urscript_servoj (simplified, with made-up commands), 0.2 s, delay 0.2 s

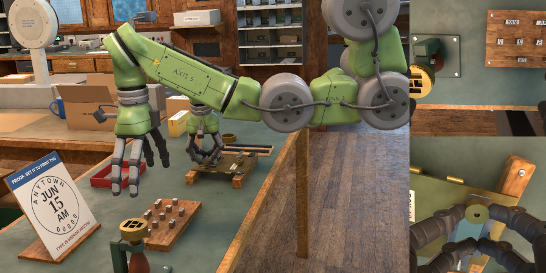R joints -15 -1 40 76 102 152 109, 504 -142 65, 6 -21 -98, 96 28 0, 19, tips 19 -18 147, 18 17 146, -18 6 143, -18 -8 143. L joints 12 -16 93 41 75 -165 153, 483 285 185, 0 0 -100, 0 -100 0, 126, tips 18 74 147, 18 -74 147, -18 -74 147, -18 74 147. Torso joints 803. Base. Camera 55 1064 535, 33 -89 -30, -94 -33 -7
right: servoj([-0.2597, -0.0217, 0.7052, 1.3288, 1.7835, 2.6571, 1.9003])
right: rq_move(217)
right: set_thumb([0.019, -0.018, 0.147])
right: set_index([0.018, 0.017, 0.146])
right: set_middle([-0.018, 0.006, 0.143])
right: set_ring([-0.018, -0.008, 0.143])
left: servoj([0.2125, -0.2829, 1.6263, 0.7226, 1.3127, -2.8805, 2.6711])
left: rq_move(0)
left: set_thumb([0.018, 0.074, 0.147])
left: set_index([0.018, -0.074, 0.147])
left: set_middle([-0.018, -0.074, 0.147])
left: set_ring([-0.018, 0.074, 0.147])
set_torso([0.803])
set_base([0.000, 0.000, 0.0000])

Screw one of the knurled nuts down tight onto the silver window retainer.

right: servoj([-0.2303, -0.0110, 0.9055, 1.0150, 1.6463, 2.8849, 2.5510])
right: rq_move(248)
right: set_thumb([0.019, -0.007, 0.143])
right: set_index([0.018, 0.003, 0.141])
right: set_middle([-0.018, 0.003, 0.142])
right: set_ring([-0.018, -0.006, 0.142])
left: servoj([0.2128, -0.2849, 1.6288, 0.7221, 1.3136, -2.8811, 2.6716])
set_base([0.000, 0.000, -0.0001])
